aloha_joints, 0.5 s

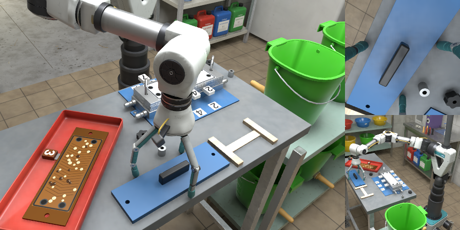R joints 107 54 -106 76 98 -85 -150, 667 -465 12, 0 0 -100, -99 15 0, 142, tips 0 -78 200, 67 39 199, -67 39 199. Torso joints 284. Base. Camera 987 -841 587, -51 58 -63, 72 69 7
[1.867, 0.937, -1.859, 1.328, 1.710, -1.481, -2.626, 0.81, 0.000, -0.078, 0.200, 0.067, 0.039, 0.199, -0.067, 0.039, 0.199, 0.284, 0.000, 0.000, 0.000]

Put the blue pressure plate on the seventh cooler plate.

[1.867, 0.938, -1.859, 1.329, 1.709, -1.480, -2.625, 0.61, 0.000, -0.058, 0.200, 0.050, 0.029, 0.199, -0.049, 0.029, 0.199, 0.284, 0.000, 0.000, 0.000]
